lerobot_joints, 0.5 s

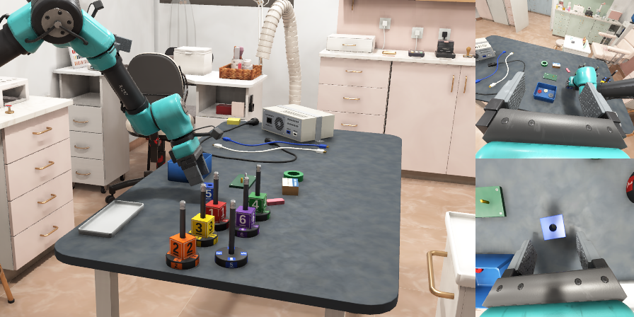R joints -1 49 102 -81 29 -85, 746 -245 65, 37 -18 -91, -42 -91 1, 70. L joints -33 18 125 23 -34 145, 574 18 383, 88 -41 -22, -43 -90 -2, 94. Camera 392 -1702 563, 29 91 -29, 96 -29 3
{"right_j1.pos": -1.1, "right_j2.pos": 48.8, "right_j3.pos": 101.9, "right_j4.pos": -80.7, "right_j5.pos": 29.4, "right_j6.pos": -85.2, "right_grip.pos": 74, "left_j1.pos": -32.9, "left_j2.pos": 18.2, "left_j3.pos": 124.7, "left_j4.pos": 22.5, "left_j5.pos": -34.3, "left_j6.pos": 145.2, "left_grip.pos": 100}

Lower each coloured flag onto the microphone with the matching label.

{"right_j1.pos": 1.2, "right_j2.pos": 52.9, "right_j3.pos": 99.9, "right_j4.pos": -86.2, "right_j5.pos": 28.0, "right_j6.pos": -81.5, "right_grip.pos": 59, "left_j1.pos": -32.9, "left_j2.pos": 18.2, "left_j3.pos": 124.7, "left_j4.pos": 22.5, "left_j5.pos": -34.3, "left_j6.pos": 145.2, "left_grip.pos": 100}
